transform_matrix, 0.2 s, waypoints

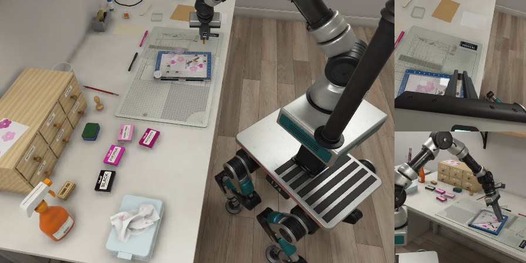R 642 76 105, 39 -29 -87, -61 -79 0, 15. Camera -300 795 900, 50 -36 -79, -58 -81 0
matrix: 0.692 -0.610 0.386 0.642 -0.535 -0.792 -0.294 0.076 0.485 -0.004 -0.874 0.105; gripper: 0.015

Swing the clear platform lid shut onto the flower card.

matrix: 0.689 -0.610 0.392 0.653 -0.531 -0.793 -0.299 0.067 0.493 -0.002 -0.870 0.055; gripper: 0.012
